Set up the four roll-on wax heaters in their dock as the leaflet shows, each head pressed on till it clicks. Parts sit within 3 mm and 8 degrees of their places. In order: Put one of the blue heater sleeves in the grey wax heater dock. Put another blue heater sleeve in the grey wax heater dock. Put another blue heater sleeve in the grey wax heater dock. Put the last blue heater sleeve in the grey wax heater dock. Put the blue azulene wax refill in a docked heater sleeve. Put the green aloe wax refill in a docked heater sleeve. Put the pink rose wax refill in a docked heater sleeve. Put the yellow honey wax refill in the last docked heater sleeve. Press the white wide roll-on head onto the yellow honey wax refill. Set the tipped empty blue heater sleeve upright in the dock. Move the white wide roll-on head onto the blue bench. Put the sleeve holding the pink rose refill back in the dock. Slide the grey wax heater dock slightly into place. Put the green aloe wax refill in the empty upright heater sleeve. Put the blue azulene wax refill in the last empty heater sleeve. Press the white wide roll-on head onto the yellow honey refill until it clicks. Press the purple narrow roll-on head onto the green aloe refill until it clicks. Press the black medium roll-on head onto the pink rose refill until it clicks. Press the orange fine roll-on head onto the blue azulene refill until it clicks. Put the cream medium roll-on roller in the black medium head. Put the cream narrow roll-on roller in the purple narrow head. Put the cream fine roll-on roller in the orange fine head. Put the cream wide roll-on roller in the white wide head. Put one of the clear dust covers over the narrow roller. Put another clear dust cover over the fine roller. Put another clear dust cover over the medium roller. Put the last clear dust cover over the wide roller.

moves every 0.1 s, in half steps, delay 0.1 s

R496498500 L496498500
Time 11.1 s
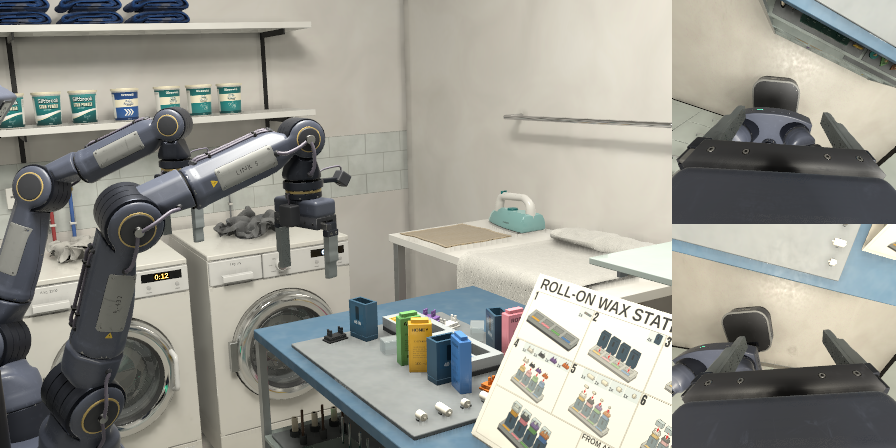C512 R485589568500600500569500428110e417555539 L418584630500600500569500428110e346555635

B501498503
B504494512
B508488524
B511481536
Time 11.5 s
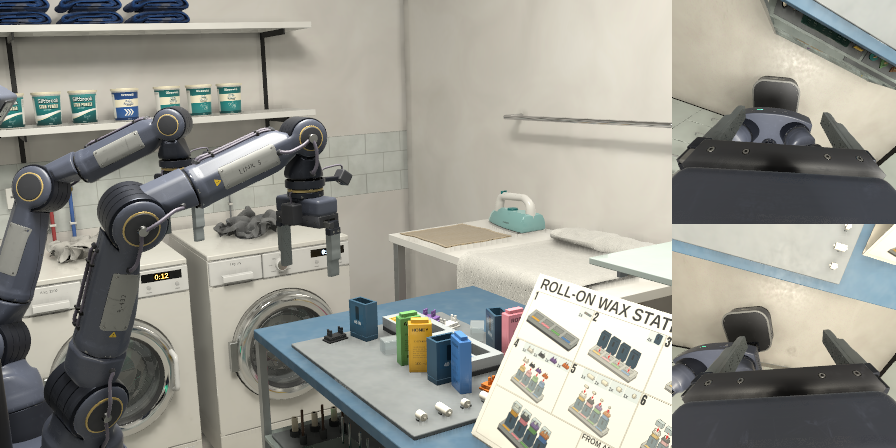C512 R488588573500600500572500431110e421555541 L419584632500600500572500431110e347555634

B515476546
B519471555
L498500500 B522467564
B523465570
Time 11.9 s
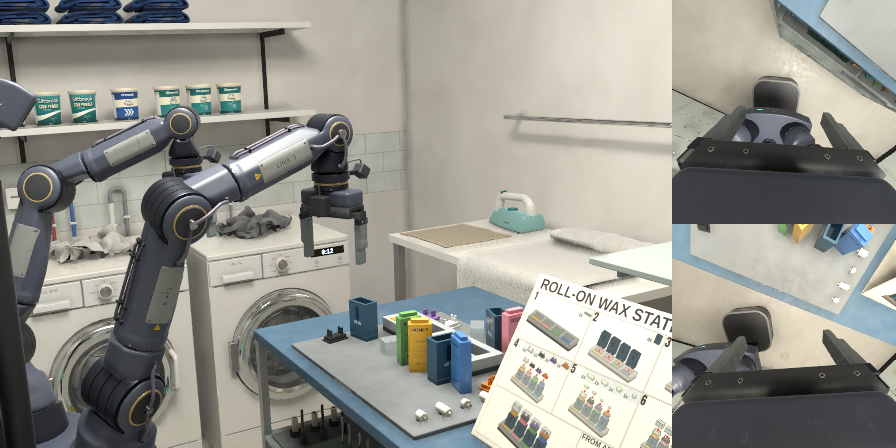C512 R501589594500600500582500443110e440555551 L423584641500600500582500443110e351555632

B525463575
B526461576
B527460579
B526462576
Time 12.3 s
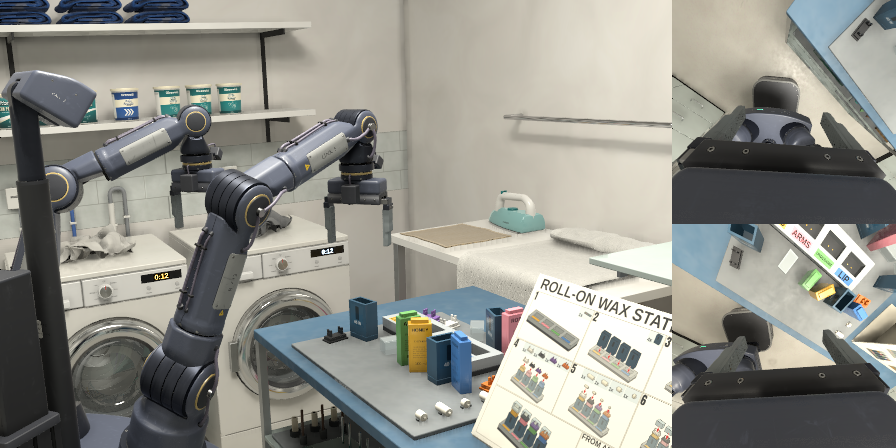C512 R511589622500600500592500461110e457555566 L425584653500600500592500461110e356555630

B526463574
B523466566
B520468562
B517473553
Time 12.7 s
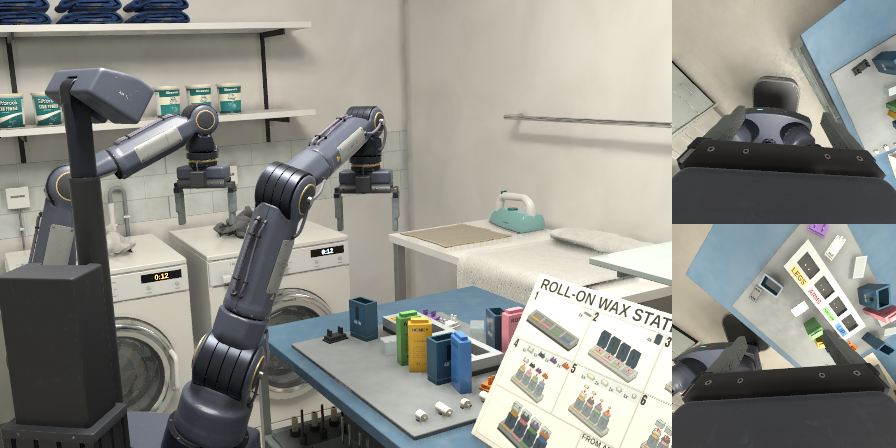C512 R515589654500600500598500481110e475555588 L425584666500600500598500481110e363555628

B514478542
B510484531
B506491519
hold
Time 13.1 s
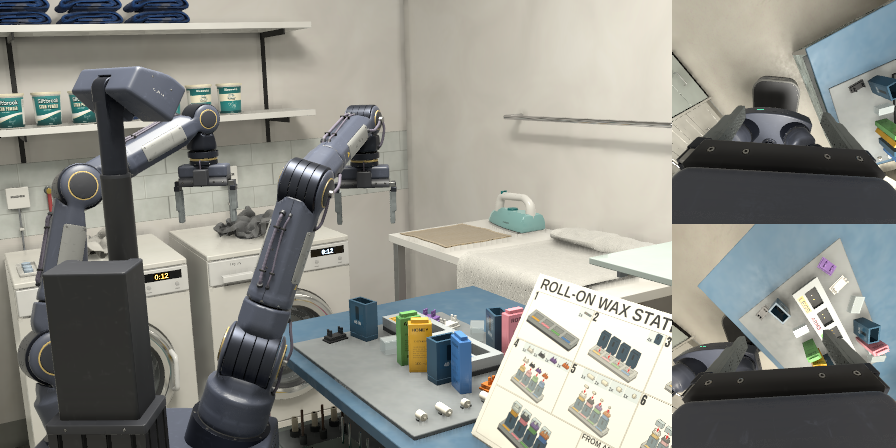C512 R515589672500600500600500493110e484555604 L424584673500600500600500493110e367555628

hold
hold
hold
hold
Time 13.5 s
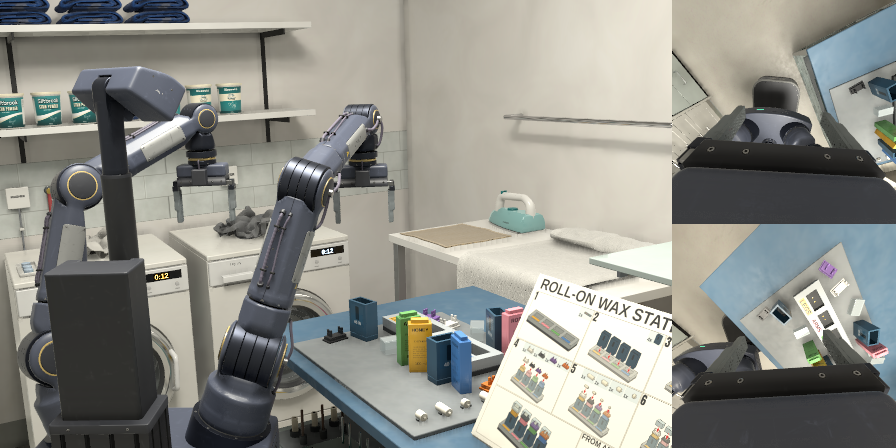C512 R515589672500600500600500493110e484555605 L424584673500600500600500493110e367555628

hold
hold
R496502496500500500460
R494510494500496500460
R491530490500486500460
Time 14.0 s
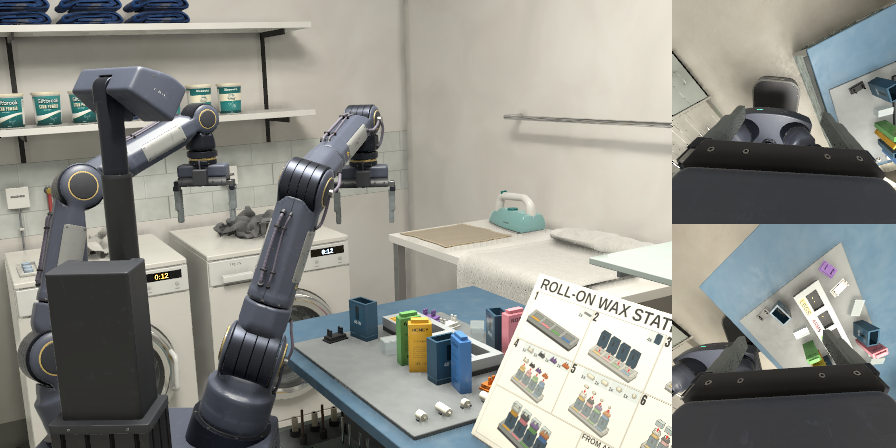C512 R515589672500600500600500493110e484555604 L424584673500600500600500493110e367555628

R491546488500476500460
R491556488500470500460
R491560488502466500468
R491560490502466500500
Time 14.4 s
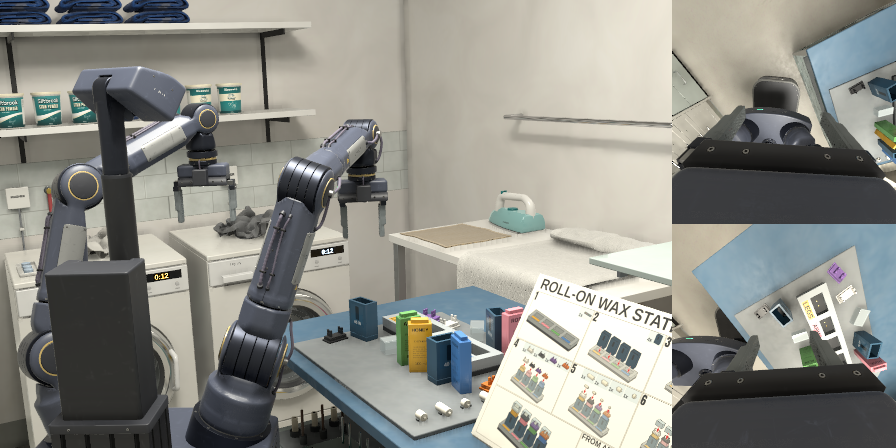C512 R513600670500600499599500512070e485555598 L424584673500600500600500493110e367555628

R493562490500464500500
R494562492500464498500
R494560494500466498500
R494562492500466500500
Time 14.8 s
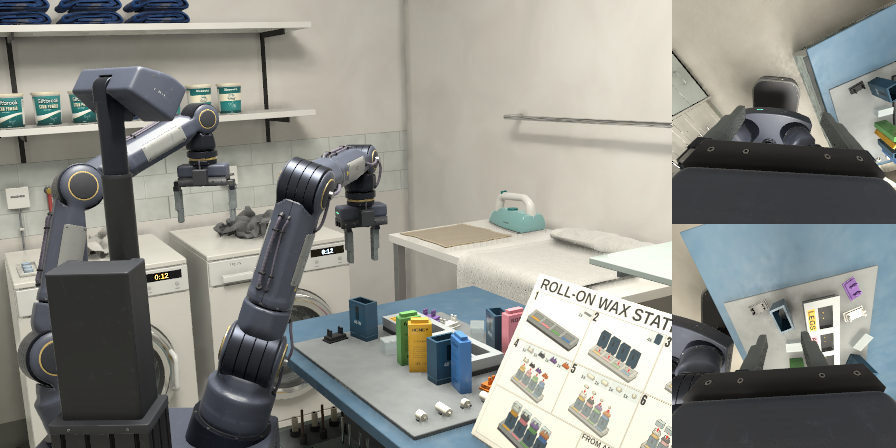C512 R512614669500600500592500538048e485555595 L424584673500600500600500493110e367555628

R496562494500466500500
R498558496502472500500
R498552496502480500500
R498538496500488500500
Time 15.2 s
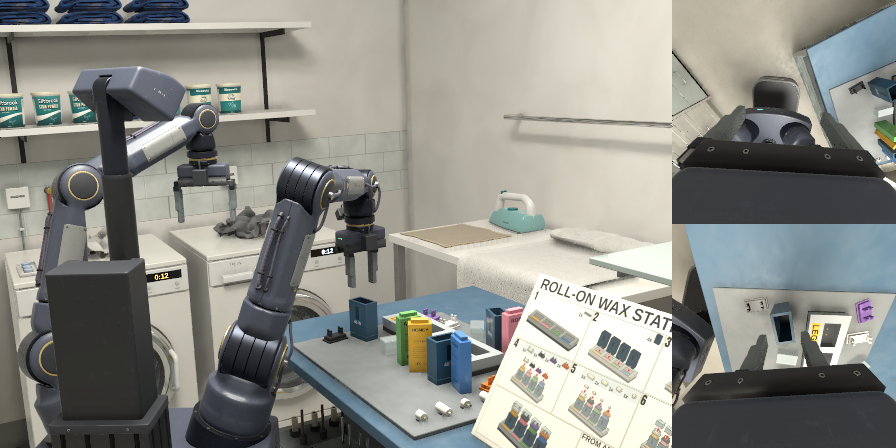C512 R512627668500600500581500558048e485555596 L424584673500600500600500493110e367555628

R498522498
R498510500
hold
hold
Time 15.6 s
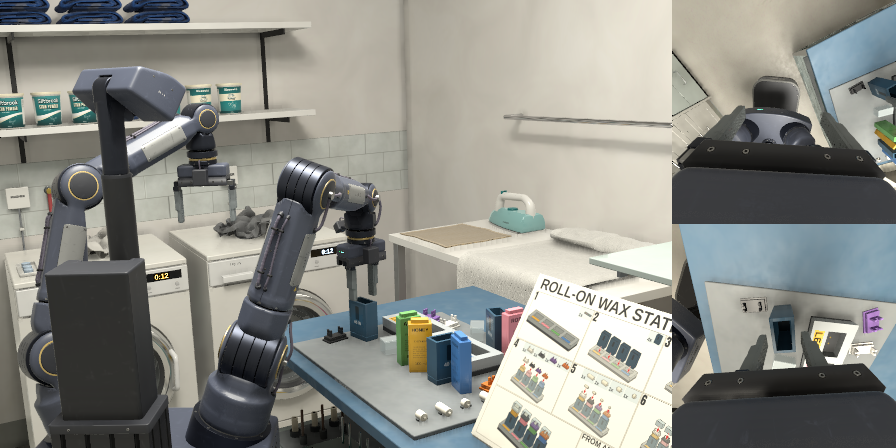C512 R512632668500600500579500561048e485555597 L424584673500600500600500493110e367555628

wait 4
R496496496
hold
R496496498
hold
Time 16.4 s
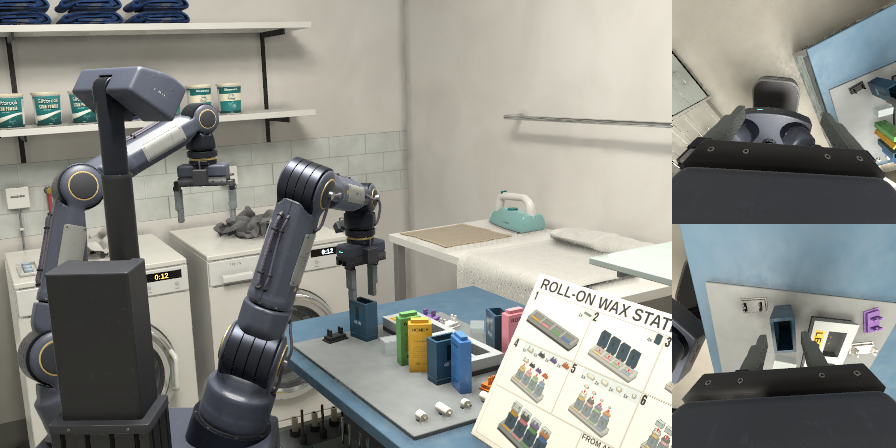C512 R511632668500600500579500561048e485555596 L424584673500600500600500493110e367555628

hold
R498506498
R498516498
R498526498
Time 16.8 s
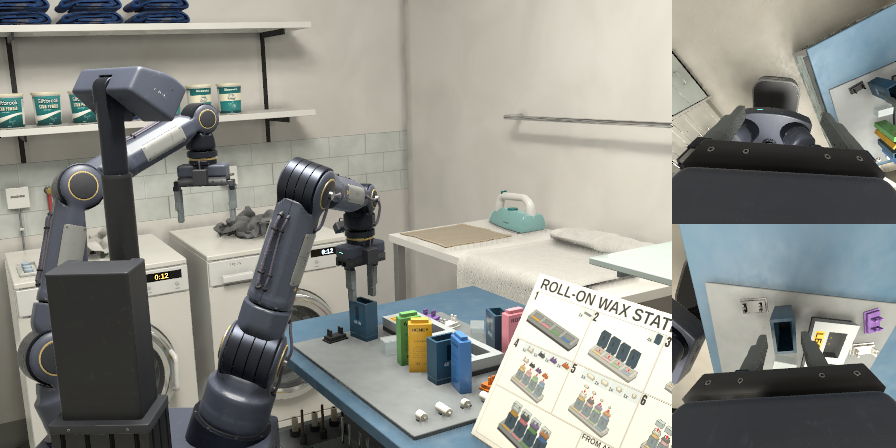C512 R511634668500600500579500561048e485555597 L424584673500600500600500493110e367555628

R498532496
R498526496
R498516498502500498485
R498508498
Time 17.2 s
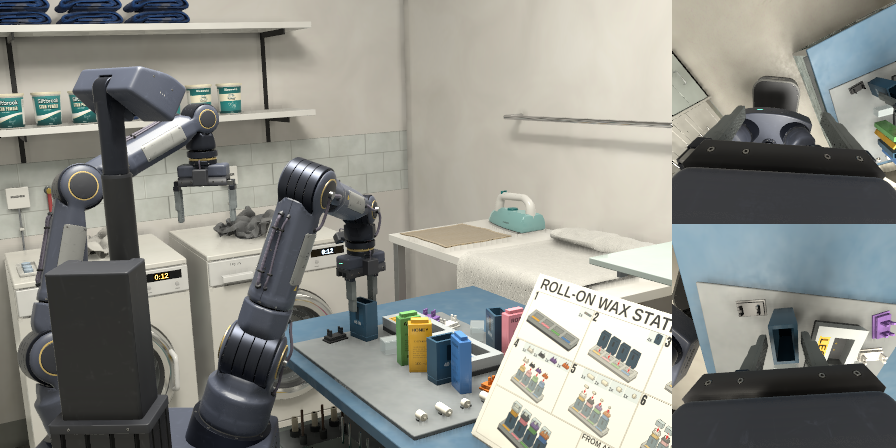C512 R511639668500600500579500561048e485555598 L424584673500600500600500493110e367555628

R498502498500500500500
hold
hold
R498498498500500500495
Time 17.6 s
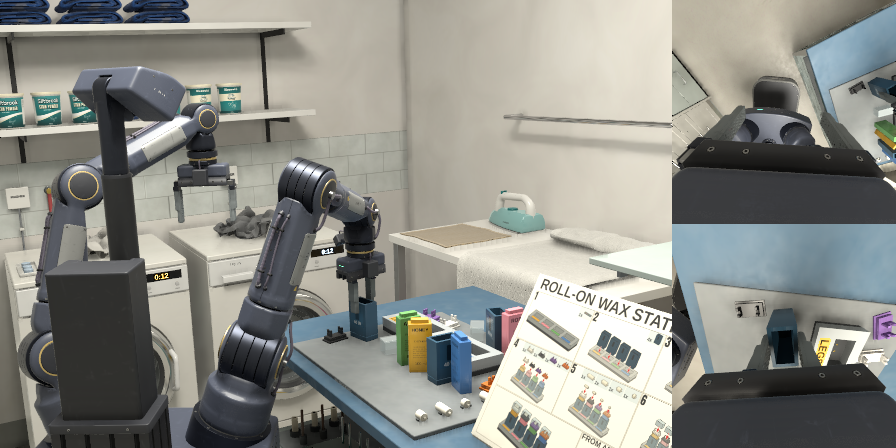C512 R511640668500600500579500561035e485555598 L424584673500600500600500493110e367555628

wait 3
R498486498
R502472498500502500500
R512448499500506500500
R526430502500510500500
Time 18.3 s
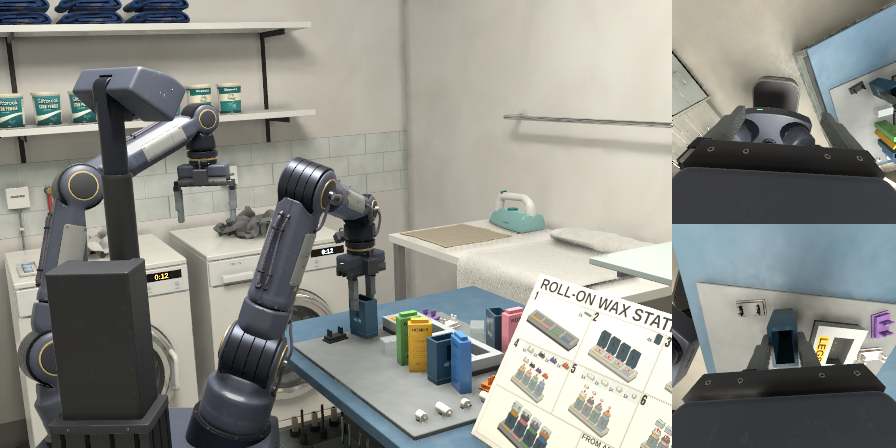C512 R512636668500600500580500560035e485555597 L424584673500600500600500493110e367555628

R553428507500514500500
R577440509500516500500
R593462513500516498500
R593488511500516498500
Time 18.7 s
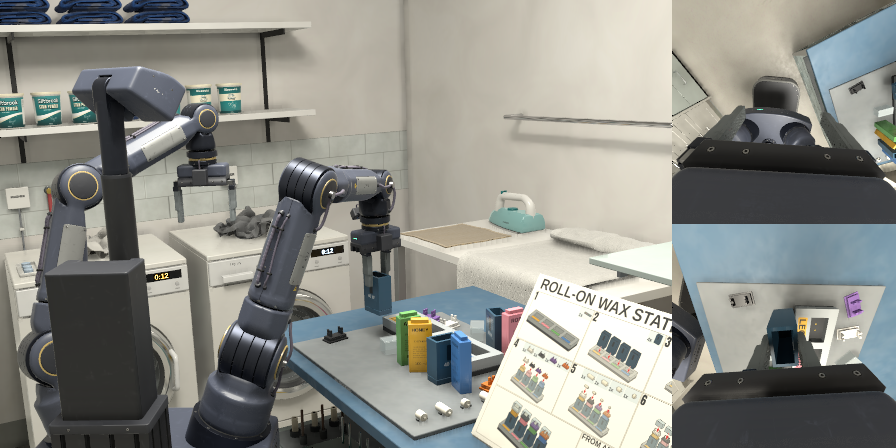C512 R525622670500600500586500551035e487556604 L424584673500600500600500493110e367555628

R575514508500512498500
R548528505500508498500
R522530503
R506522500
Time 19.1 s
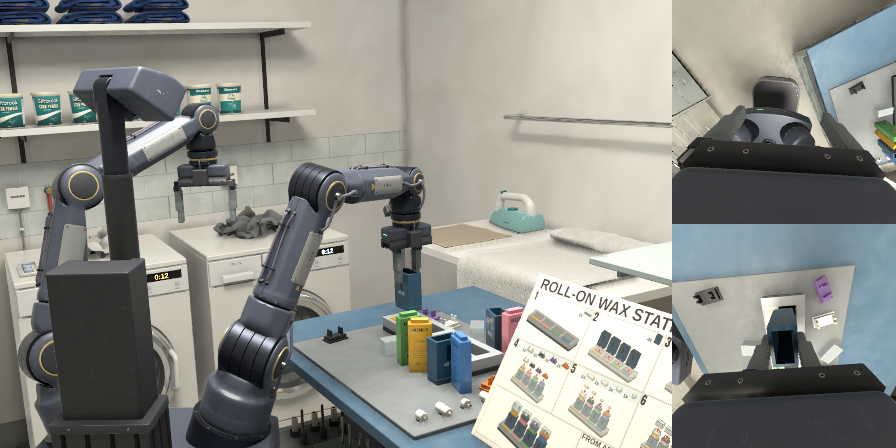C512 R540626672500600499590500544035e490559612 L424584673500600500600500493110e367555628

hold
R498502498
hold
hold
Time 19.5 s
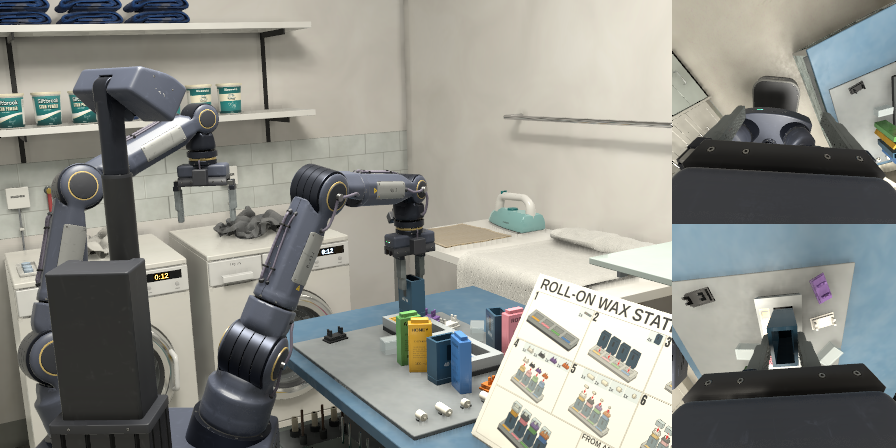C512 R540629672501600499590500544035e490560612 L424584673500600500600500493110e367555628

hold
R498504496
R498514496502500502500
R498522498
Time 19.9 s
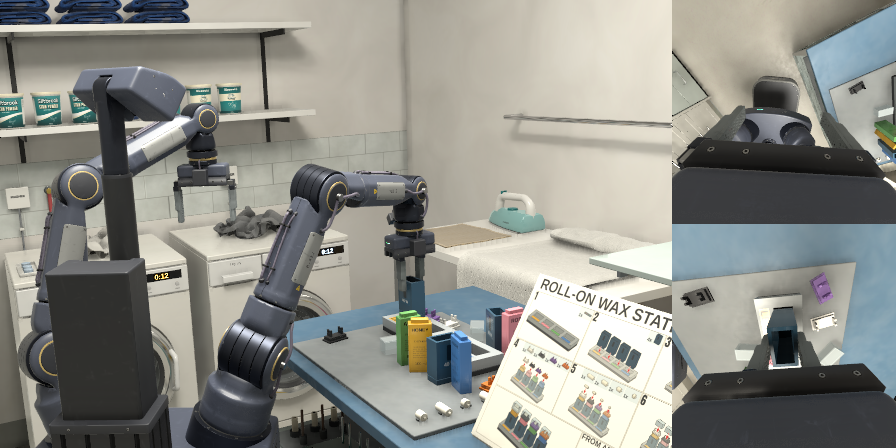C512 R540631672500600500590500544035e491560612 L424584673500600500600500493110e367555628

R498526498
R498524498
R498518498
R498508498
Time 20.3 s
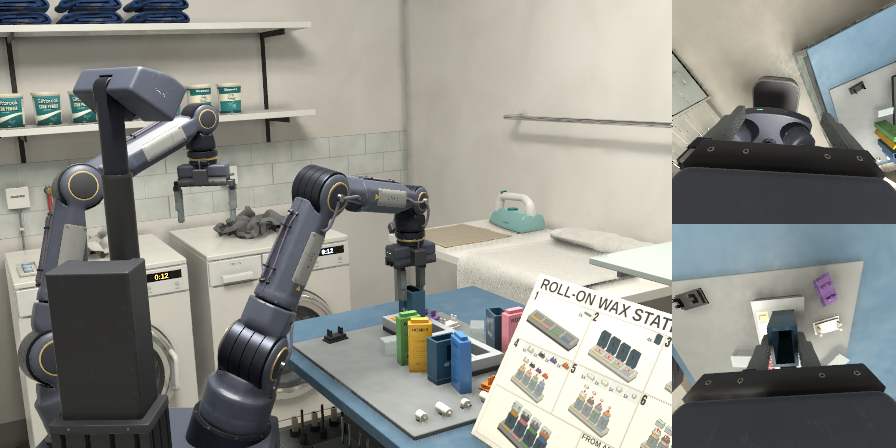C512 R540636672500600500590500544035e491560613 L424584673500600500600500493110e367555628

hold
hold
R498500498500500498511
hold
R500500498500500500500
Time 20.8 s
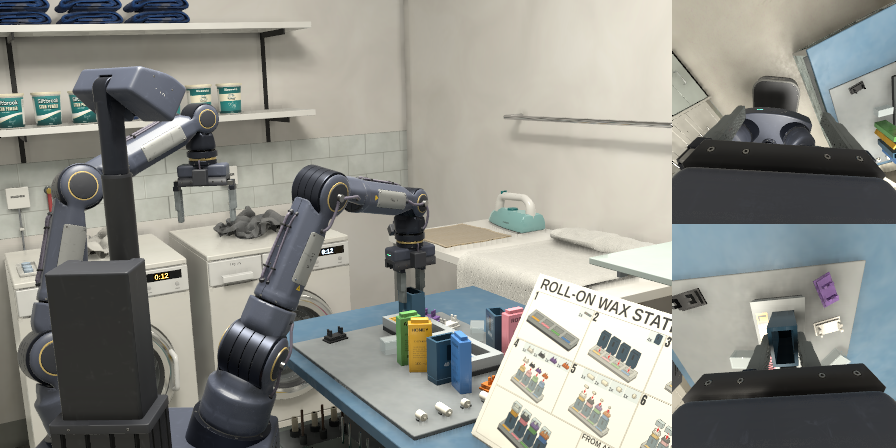C512 R540637672500600500590500544043e491560613 L424584673500600500600500493110e367555628

hold
hold
hold
R496486498
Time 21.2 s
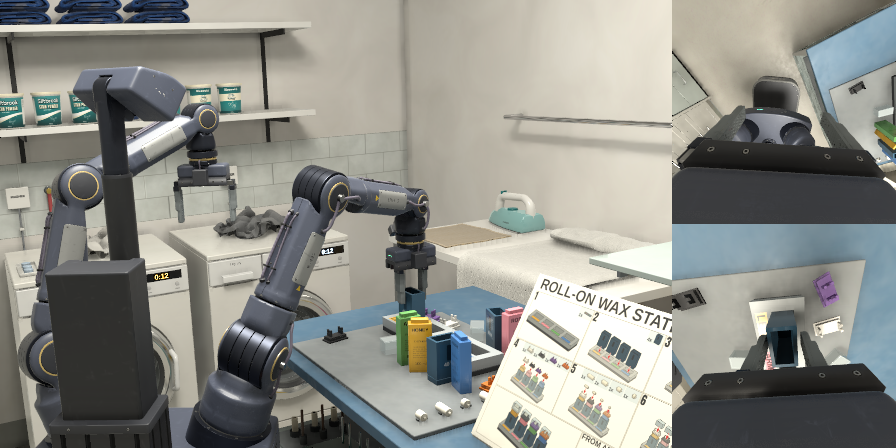C512 R540637672500600500590500544046e491560613 L424584673500600500600500493110e367555628

R496472498
R498454498
R500444496
R511448489500502500500
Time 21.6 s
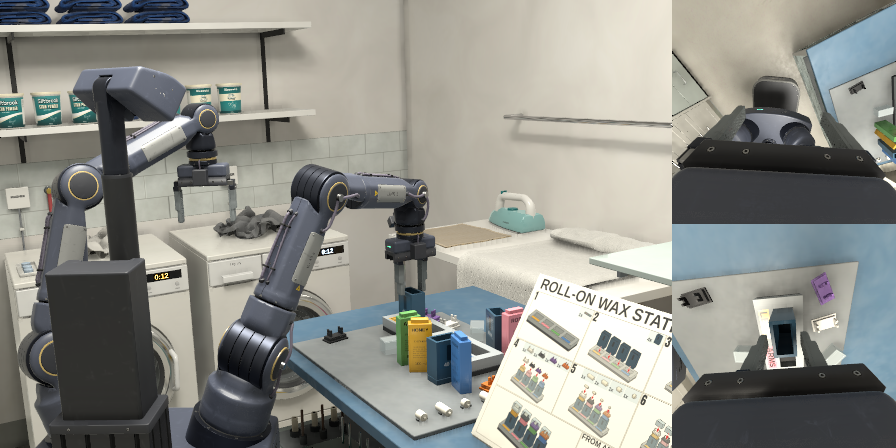C512 R540628672500600500590500544046e490559612 L424584673500600500600500493110e367555628

R525460476500504500500
R550470457500510500500
R569478442500518500500
R580488433500520500500
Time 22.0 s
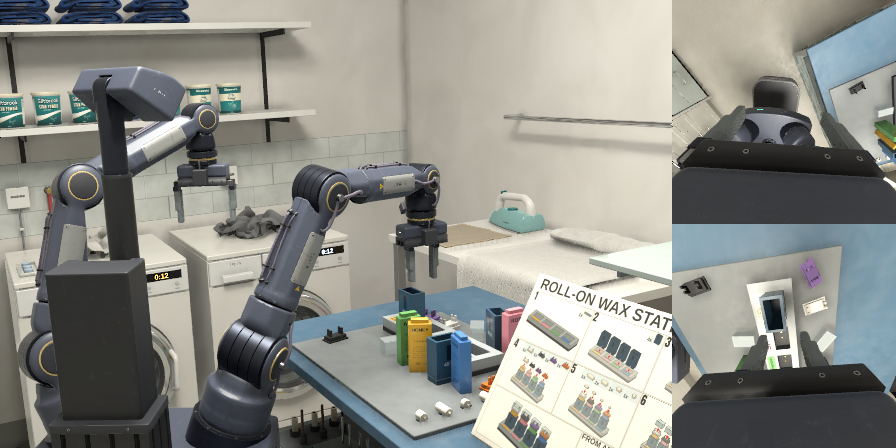C512 R551621664500600500593500537046e492560611 L424584673500600500600500493110e367555628

R582496431500520500500
R584500429500522498500
R582506431500520498500
R582512431500520500500
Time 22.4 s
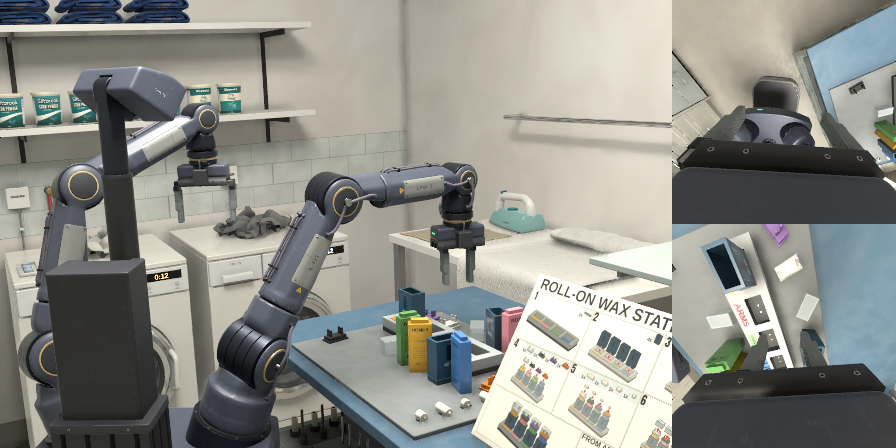C512 R569622649500600500597500522046e499565613 L424584673500600500600500494110e367555628

R574520435500520500500
R557530451500514498500
R540534464500508498500
R519528483
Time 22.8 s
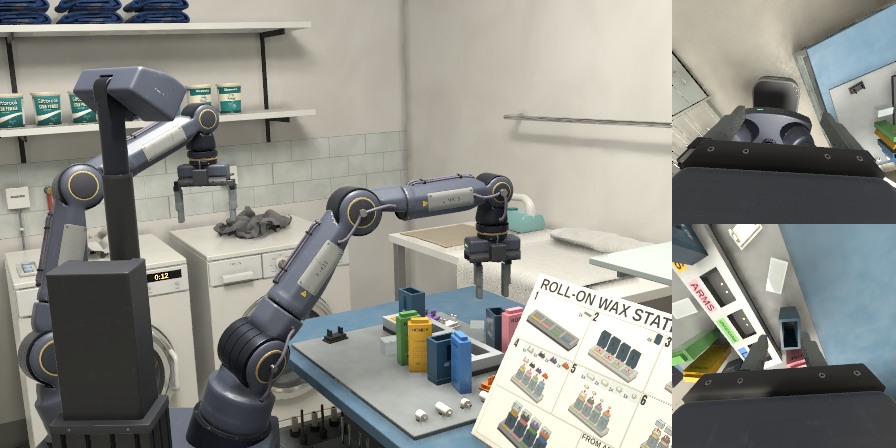C512 R583628638500600500599500512046e508572615 L424584673500600500600500493110e367555628

R504520494
R498510498
hold
hold
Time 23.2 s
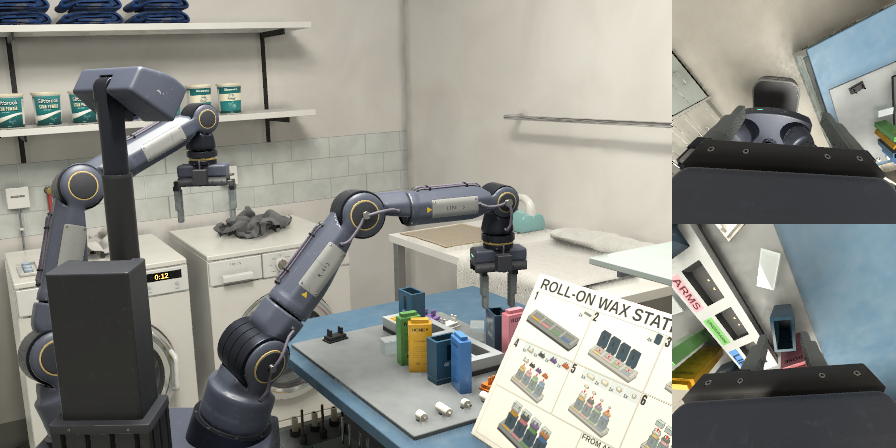C512 R584631638500600500599500511046e508572615 L424584673500600500600500493110e367555628

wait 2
R496506498
R496516498502502500500
R498528498
R498534498500500500500
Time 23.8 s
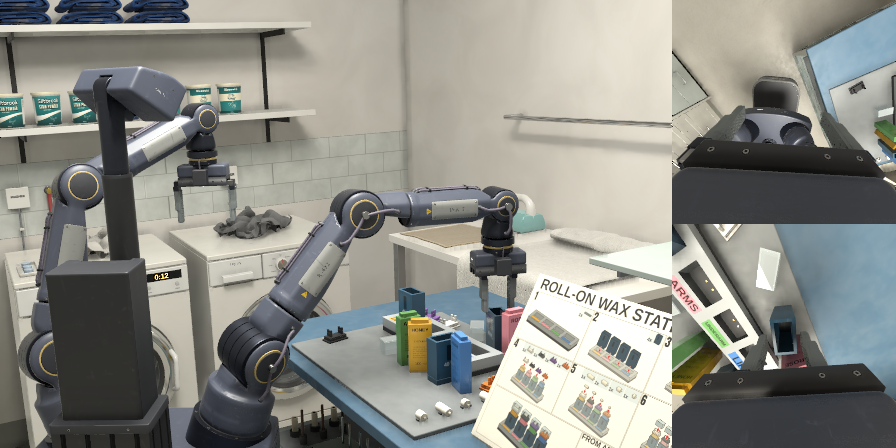C512 R584635638500600500599500511046e508572615 L424584673500600500600500493110e367555628

R498528498
R498516498500500500486
R498508498
hold
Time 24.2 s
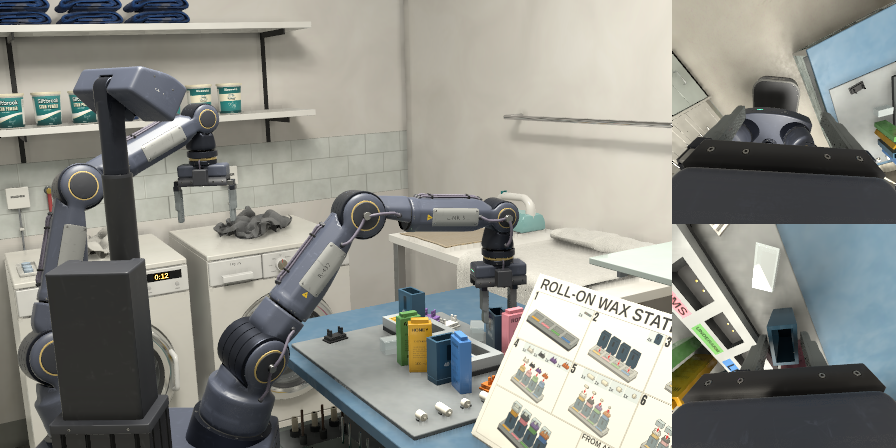C512 R584640638500600500599500511046e509572615 L424584673500600500600500493110e367555628

hold
hold
R498498498
hold
R498498498500500500495
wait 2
R498486498
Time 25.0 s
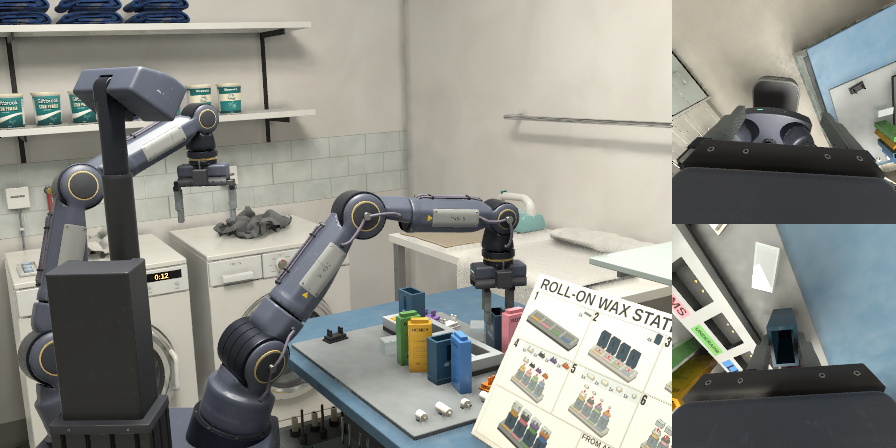C512 R584640638500600500599500511035e509573615 L424584673500600500600500493110e367555628

R496472498500498500500
R490448497500492500500
R480428497500486498500
R454428497500478498500
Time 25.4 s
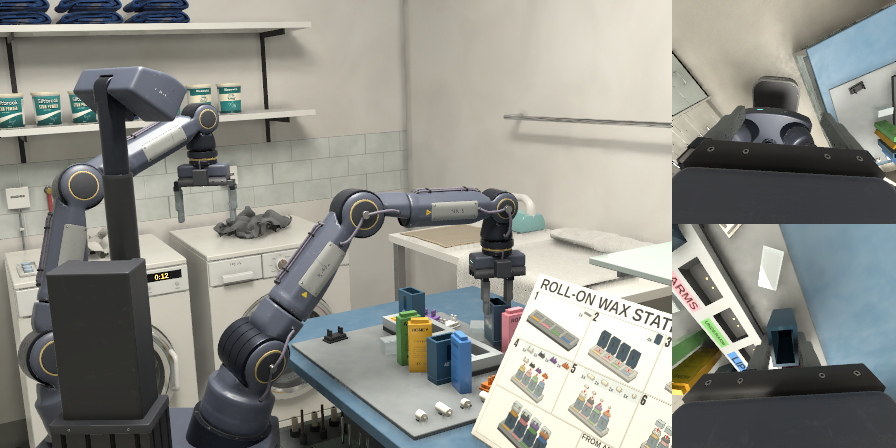C512 R582631638500600500599500516035e507570613 L424584673500600500600500493110e367555628

R430436494500472500500
R411460491500470500500
R407488491500470500500
R424514495500476502500
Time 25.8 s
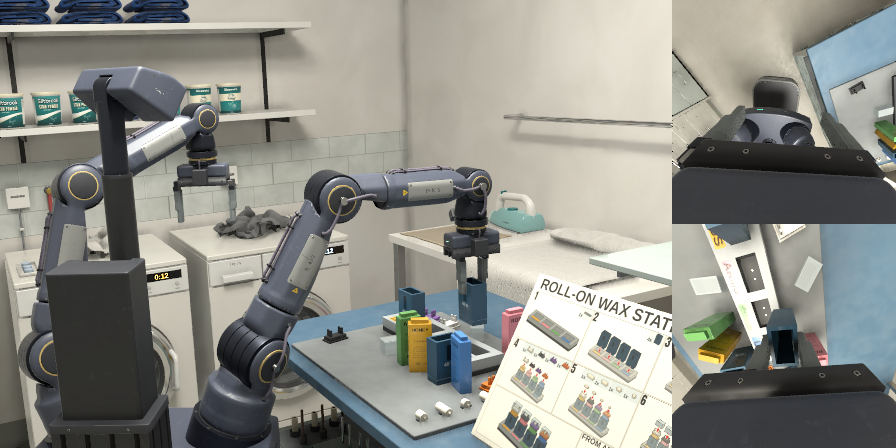C512 R565622636501600500593499537035e493559603 L424584673500600500600500494110e367555628

R448530497500484502500
R476530497
R492522498
R498510498
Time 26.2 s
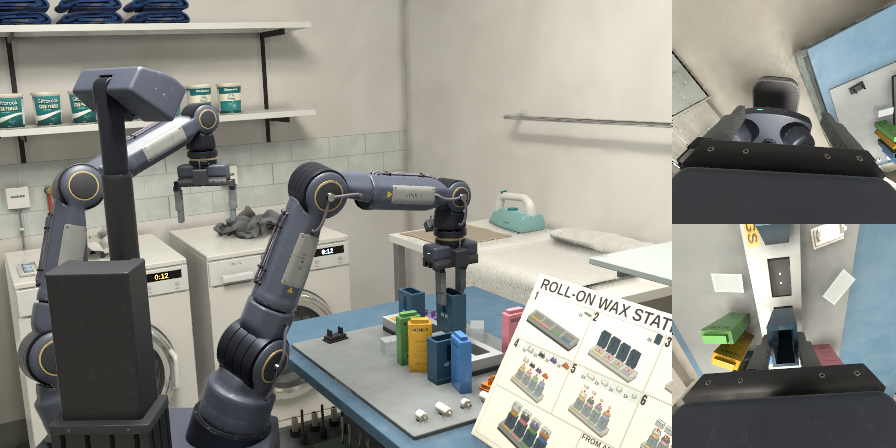C512 R558629636500600500590500544035e490557599 L424584673500600500600500493110e367555628

hold
hold
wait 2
R498504498
R498514496
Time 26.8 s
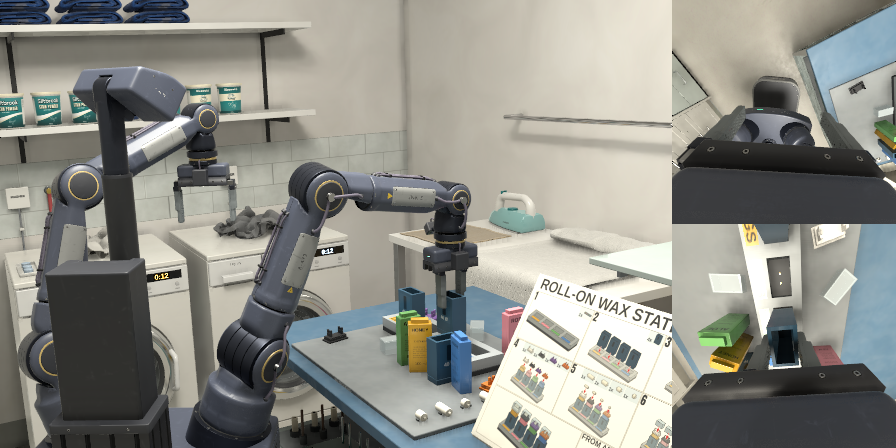C512 R558629636500600500590500544035e490557599 L424584673500600500600500493110e367555628

R498524496
R498526498
R498526498
R498520498
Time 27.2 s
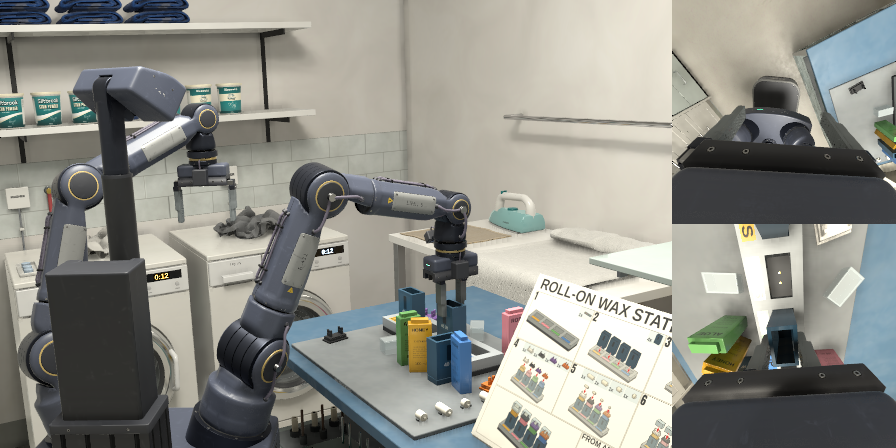C512 R558635636500600500590500544035e491557599 L424584673500600500600500493110e367555628

hold
R498500498
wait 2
R498500498500498498511
hold
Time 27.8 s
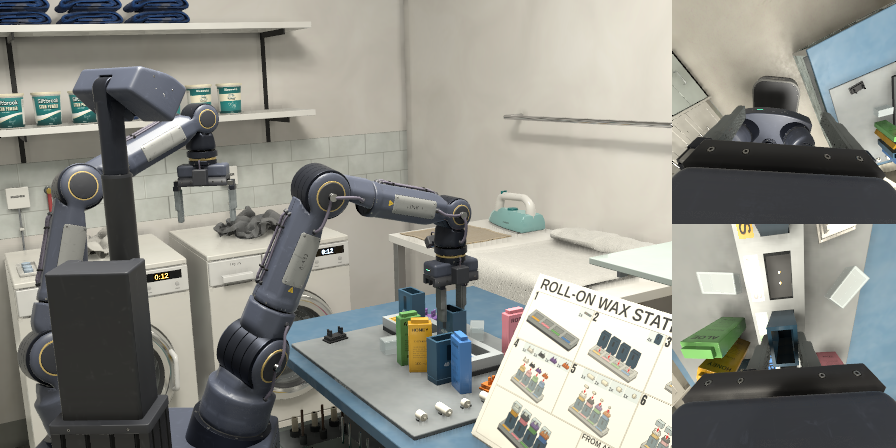C512 R558637636500600500590500544035e491558600 L424584673500600500600500493110e367555628

R498500498500500500500
hold
hold
hold
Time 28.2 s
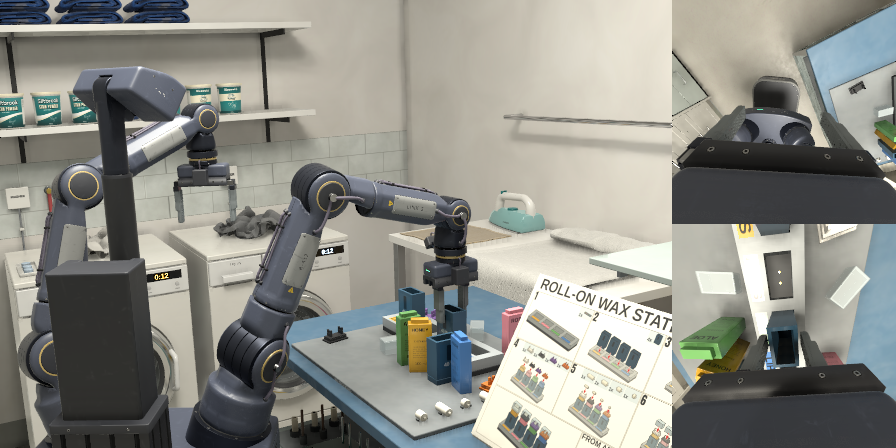C512 R558637636500600500590500544046e491558600 L424584673500600500600500493110e367555628

R498486498
R498474498502500500526
R498460498
R498448498
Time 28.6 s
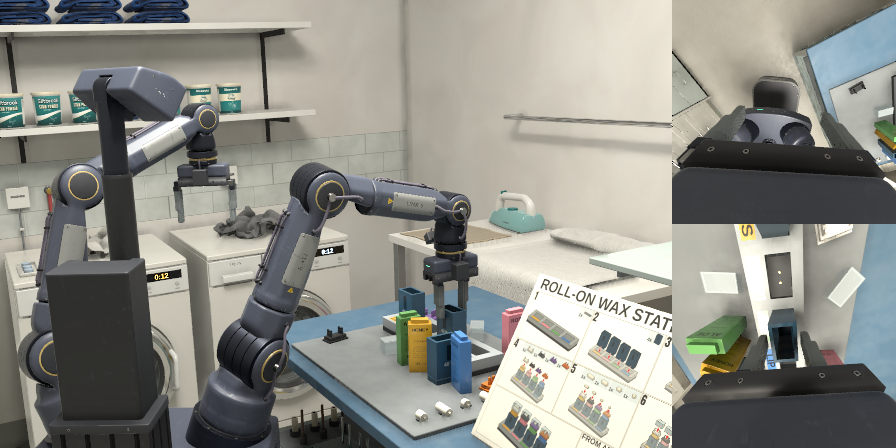C512 R558632636500600501590500544056e490557599 L424584673500600500600500493110e367555628

R495446490
R493454476
R485466451
R480476425498502500500
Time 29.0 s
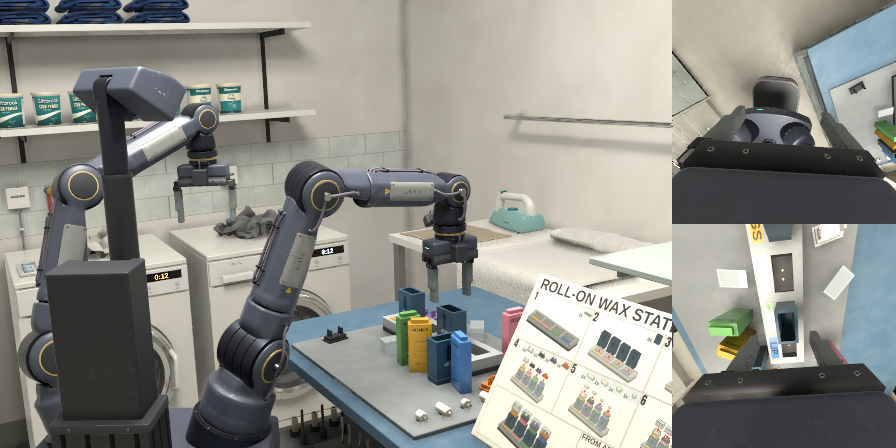C512 R557623631500600501590500544072e487555594 L424584673500600500600500493110e367555628

R477488409500504500500
R474500403500504500500
R474514407
R477524415500502500500
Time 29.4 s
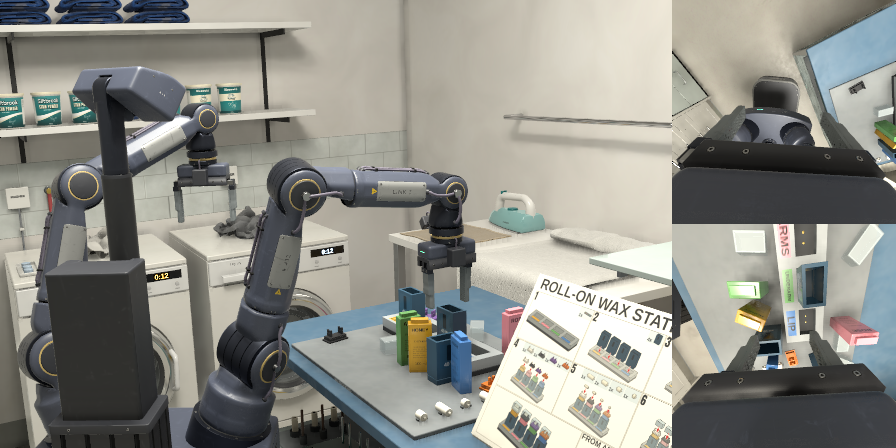C512 R552623611500600500591500542072e479553584 L424584673500600500600500493110e367555628

R482532439500502500500
R488536461
R495530480
R498520492
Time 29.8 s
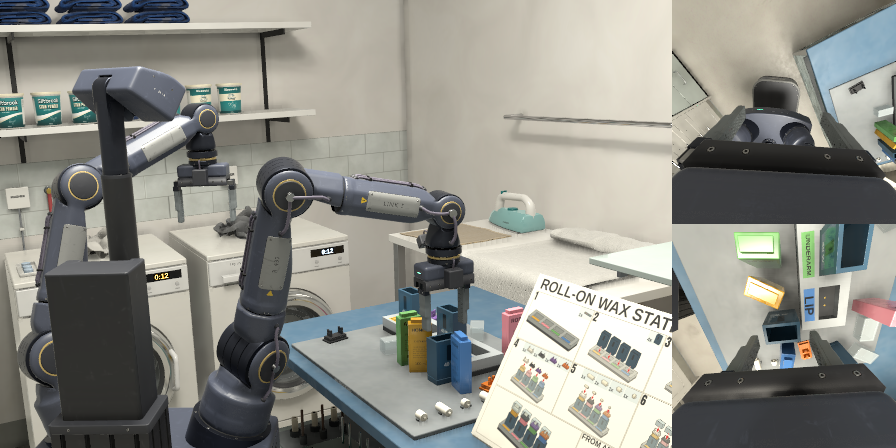C512 R550630602500600501591500541072e476553581 L424584673500600500600500494110e367556628

R498510500
hold
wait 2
R498498498
hold
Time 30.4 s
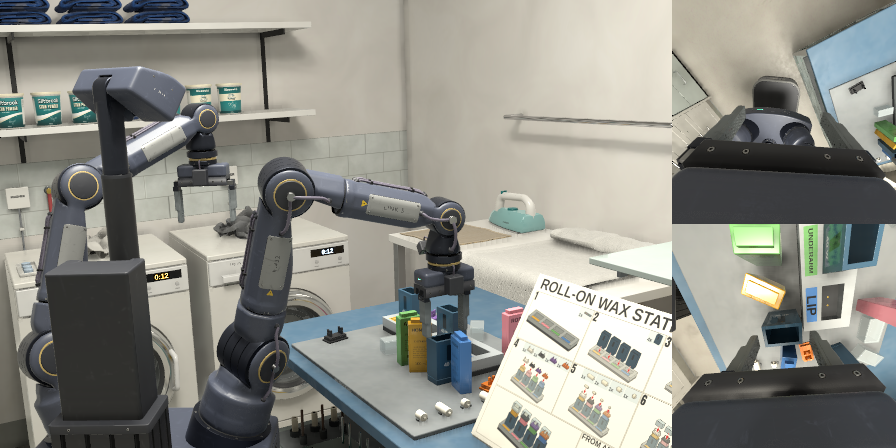C512 R550632602500600500591500541072e476553582 L424584673500600500600500493110e367555628

hold
R498504498
R496512498
R496520498500498500500
R496524498
R496520498500498500500
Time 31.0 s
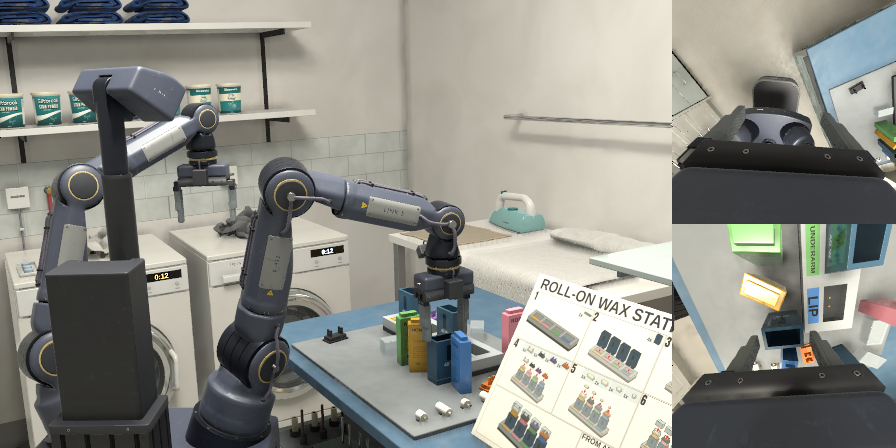C512 R549634602500600500591500542072e477553582 L424584673500600500600500493110e367555628

R496512498500498500484
R498506498
R498502500
hold
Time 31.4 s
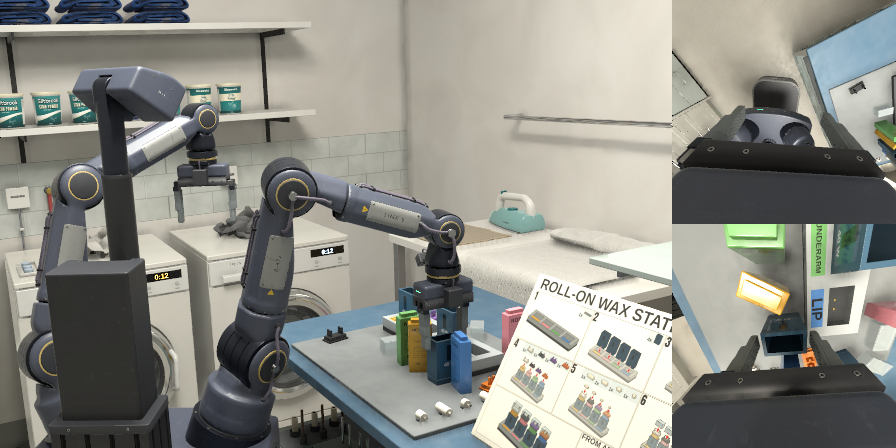C512 R549638602500600500590500543071e478553583 L424584673500600500600500493110e367555628

hold
hold
R498500498500500500495
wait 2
R498486498
R498470498
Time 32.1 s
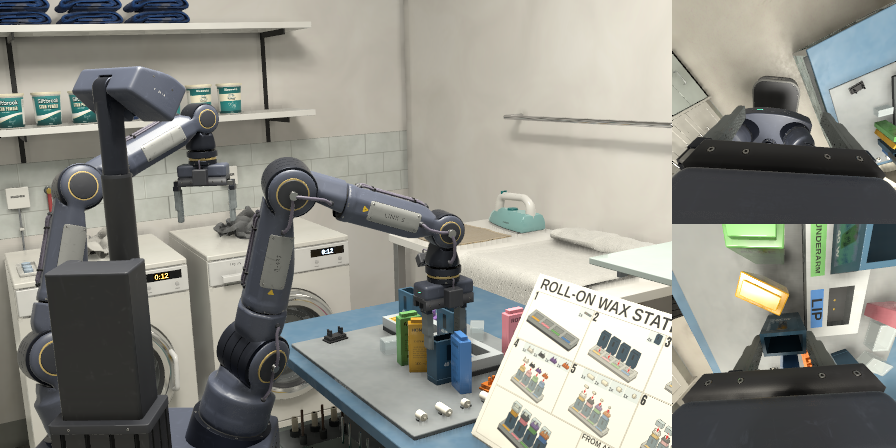C512 R549638602500600500590500543059e477553583 L424584673500600500600500494110e367555628

R498442498
R498418498
R498402498
R498390498
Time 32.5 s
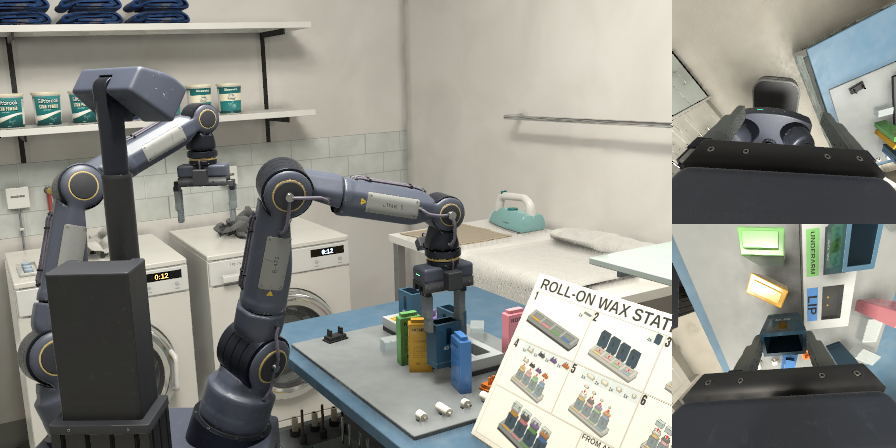C512 R549627602500600500590500543059e475552580 L424584673500600500600500493110e367555628

R498388500
R498388502500502500500
R496402508500514500500
R497416516500526500500
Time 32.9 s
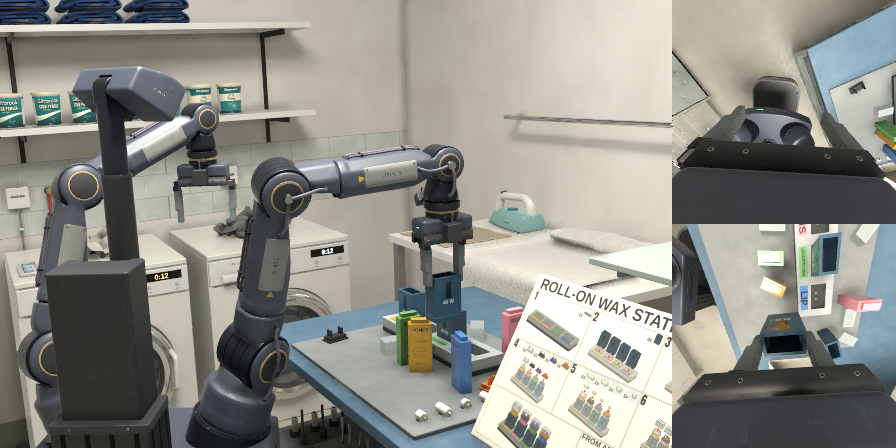C512 R549603602500600500591500542059e474553579 L424584673500600500600500494110e367555628

R498434528500532500500
R498446536500536500500
R499458546500538500500
R499466552502538500500
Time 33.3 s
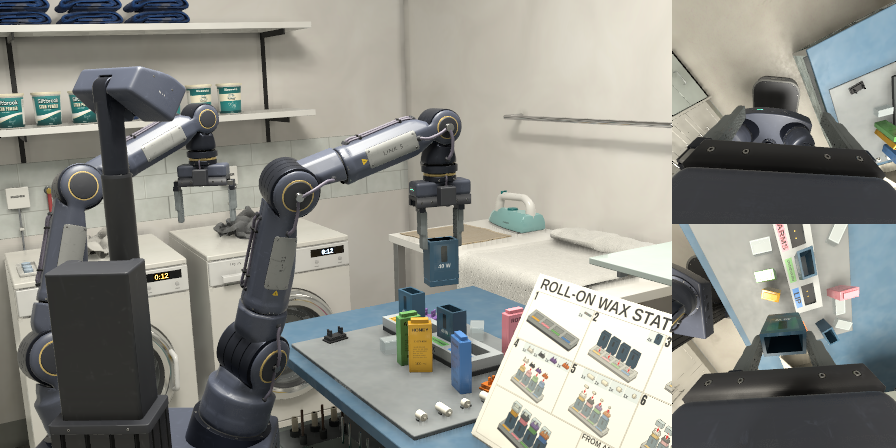C512 R549587609500600500599500517059e480553585 L424584673500600500600500493110e367555628

R497478558502538500500
R498486562500540500500
R498496560500538500500
R498504562500538500500
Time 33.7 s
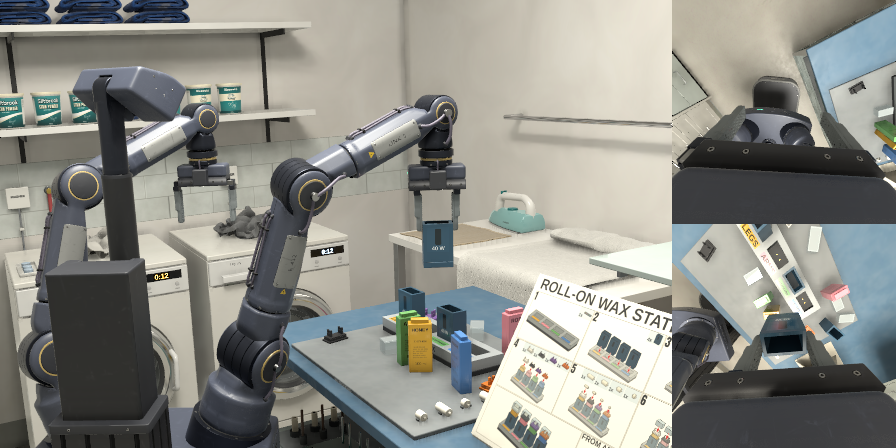C512 R549583622500600500599500487059e485555591 L424584673500600500600500493110e367555628

R497512558500538500500
R499518558502540500500
R499524556502540498500
R497530552500538498500
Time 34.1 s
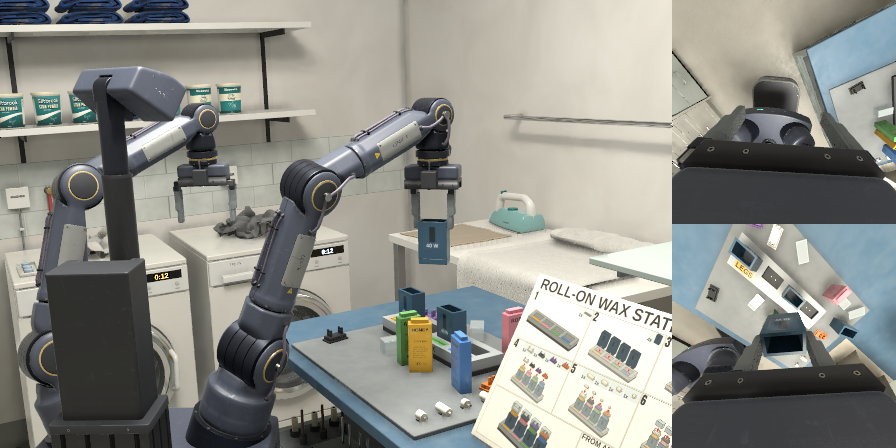C512 R549586635500600500591500459059e488556596 L424584673500600500600500493110e367555628

R497536548500538500500
R499540544502538500500
R498546540502540500500
R498548534500538500500
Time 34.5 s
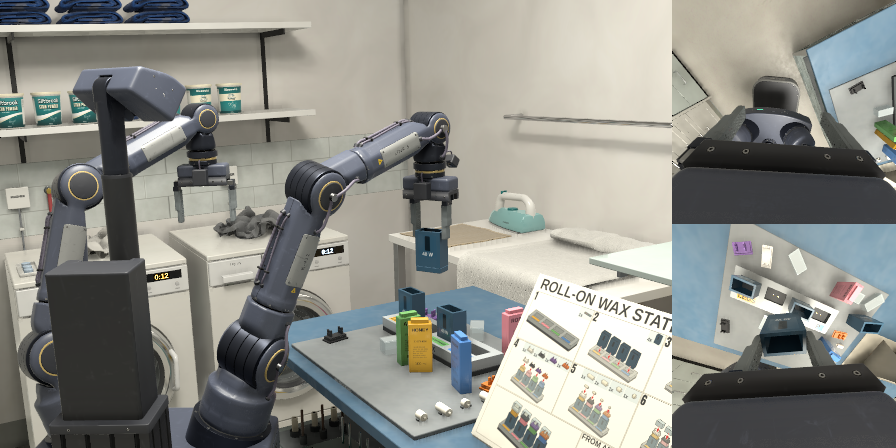C512 R549594645500600500578500438059e489557599 L424584673500600500600500493110e367555628

R498552528500538500500
R497558522500538500500
R497568516502536500500
R497576512502530500500
